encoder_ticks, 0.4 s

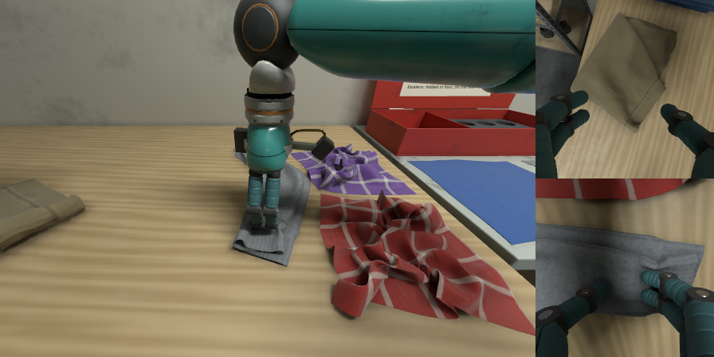R joints 74 25 -65 88 69 -92 -97, 438 -1 840, -1 1 -100, -99 17 1, 35, tips 0 -27 145, 12 26 147, -12 25 147. L joints 95 82 -78 111 -90 107 58, 405 390 1044, -8 42 -91, 98 18 0, 79, tips 0 49 145, 12 -48 147, -12 -47 146. Torso joints 481. Base. Head 0 33. Camera 197 0 1056, 84 0 -54, 0 -100 0
2890,2337,1308,3050,2837,1002,947,35,0,-27,145,12,26,147,-12,25,147,3126,2982,1160,3307,1023,3271,2704,79,0,49,145,12,-48,147,-12,-47,146,481,0,0,2048,2048,2423

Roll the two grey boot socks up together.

2891,2329,1304,3054,2834,1000,955,37,0,-27,146,12,26,147,-12,27,147,3127,2983,1161,3308,1023,3271,2704,80,0,49,145,12,-48,146,-12,-48,146,481,0,0,2048,2048,2423
